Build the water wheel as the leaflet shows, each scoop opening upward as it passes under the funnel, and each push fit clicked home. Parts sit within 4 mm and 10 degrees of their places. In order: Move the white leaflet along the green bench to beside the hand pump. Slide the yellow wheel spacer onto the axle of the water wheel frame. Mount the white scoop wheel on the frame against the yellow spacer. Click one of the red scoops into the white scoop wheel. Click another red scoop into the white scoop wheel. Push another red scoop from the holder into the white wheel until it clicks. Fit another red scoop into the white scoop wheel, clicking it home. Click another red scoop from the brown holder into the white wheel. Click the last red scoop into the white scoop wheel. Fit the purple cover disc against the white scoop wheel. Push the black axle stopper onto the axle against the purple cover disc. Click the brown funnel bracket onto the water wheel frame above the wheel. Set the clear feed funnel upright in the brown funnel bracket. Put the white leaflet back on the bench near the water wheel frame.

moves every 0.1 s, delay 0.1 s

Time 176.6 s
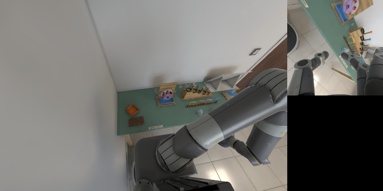C552 R631688306489575565543445571038t500468675i530622659m500529678r470625657e596552293

R536479453487495495500
R536479453486495495500
R537478453486495494500
R537478453486495495500
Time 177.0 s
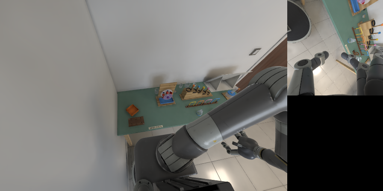C552 R645680287491586551535455582038t500468675i530622659m500529678r470625657e594551292

R536479453485494495500
R537479453485494495500
R536478454484494495500
R533480457484494496500
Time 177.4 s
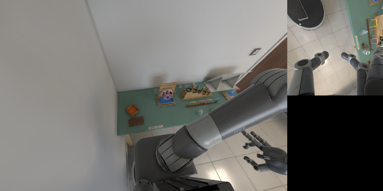C552 R661671266494595532525470592038t500468675i530622659m500529678r470625657e596552292

R530482463485494496500
R525486470486494496500
R519489479487495497500
R511493488490496498500
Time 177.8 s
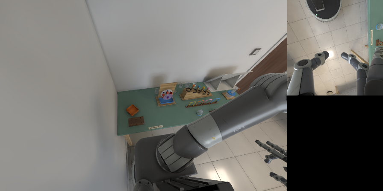C552 R673663249498599511515490598038t500468675i530622659m500529678r470625657e599556293

R506497495494497498500
R502500499497499499500
R500500499498500499500
hold
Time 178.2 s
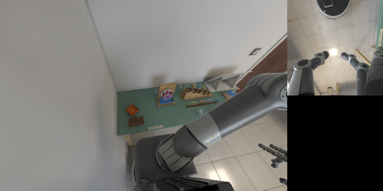C552 R676661245500600501511499599038t500468675i530622659m500529678r470625657e600558297

hold
hold
B500500502
R500500500 B500500506
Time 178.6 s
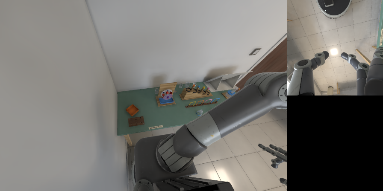C552 R676661245500600500511500599038t500468675i530622659m500529678r470625657e599558297

B500500512
B500500519
B500500525
R500500501 B500500531
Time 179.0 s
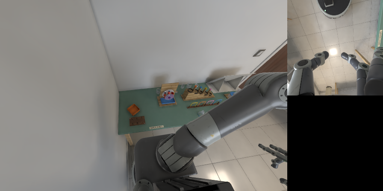C552 R677661245500600500511500599038t500468675i530622659m500529678r470625657e599558298

B500500536
B500500542
B500500547
B500500552
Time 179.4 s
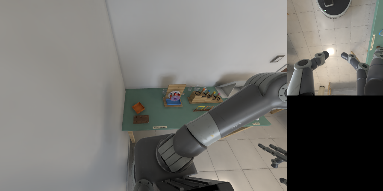C552 R677661245500600500511500599038t500468675i530622659m500529678r470625657e598558298

B500500557
R500500501 B500500562
B500500566
B500500569
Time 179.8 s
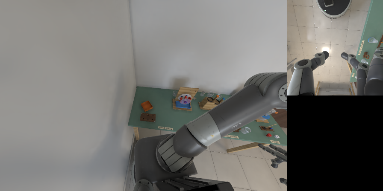C552 R677661246500600500511500599038t500468675i530622659m500529678r470625657e598558299

R499499500 B500500573
B500500576
B500500578
B500500580
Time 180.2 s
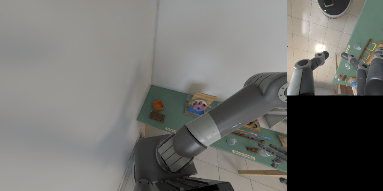C552 R677661246500600500511500599038t500468675i530622659m500529678r470625657e598558299

R500500500 B500500583
B500500584
R500500501500499500500 B500500584
B500500585
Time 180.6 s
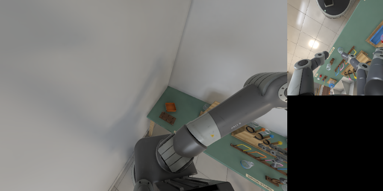C552 R677661246500600500511500599038t500468675i530622659m500529678r470625657e598558299

B500500585
B500500583
B500500582
B500500581
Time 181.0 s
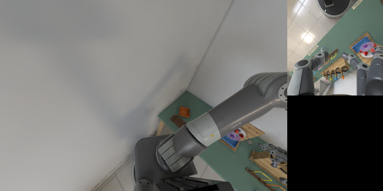C552 R677661246500600500510500599038t500468675i530622659m500529678r470625657e598558299

B500500579
B500500577
B500500574
B500500571
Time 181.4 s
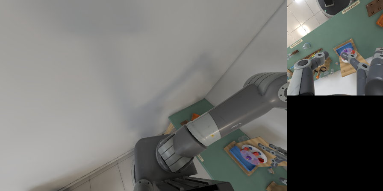C552 R677661246500600500510500599038t500468675i530622659m500529678r470625657e598558299

R499500499 B500500566
B500500562
B500500558
B500500553
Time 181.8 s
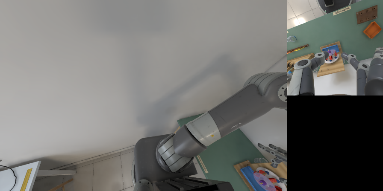C552 R676661246500600500510500599038t500468675i530622659m500529678r470625657e599558297

B500500548
R500500499 B500500543
B500500537
B500500531
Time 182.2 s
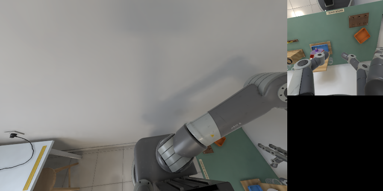C552 R676661245500600500510500599038t500468675i530622659m500529678r470625657e599558298

R500500500500501500500 B500500525
B500500520
B500500513
R500499499 B500500507
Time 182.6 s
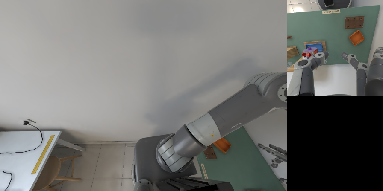C552 R677661245500600500511500599038t500468675i530622659m500529678r470625657e599558297

B498500502
R500500499 B492500500
B484500499
B475500499
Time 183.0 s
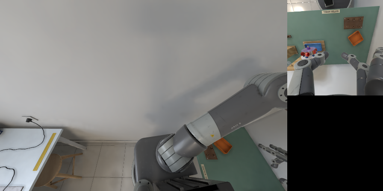C552 R677661245500600500511500599038t500468675i530622659m500529678r470625657e600558296

B467500499
B460500500
B453500500
B447500500
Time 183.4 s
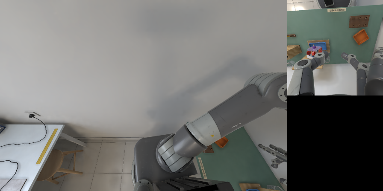C552 R677661245500600500511500599038t500468675i530622659m500529678r470625657e600558297

B441500499
B437500499
B434500499
B432500500
